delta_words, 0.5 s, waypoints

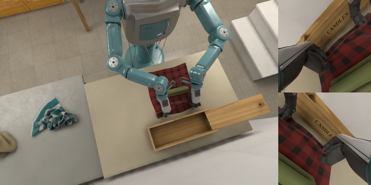R 155 958 159, 0 100 -2, 27 -2 -96, 20, tips 16 32 123, 21 66 124, 4 68 125. L 325 959 212, 0 100 -1, -26 1 97, 19, tips 16 -33 122, 21 -65 124, 4 -68 124. Base. Camera 1812, 0 96 27, 100 0 0

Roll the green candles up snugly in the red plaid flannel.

R left 2 down 1 away 8 tipaway 1 close 10t500505499i500495499m500495499 L left 1 down 2 away 7 tipaway 0 close 8t500496500i500504500m500504500 B500500500
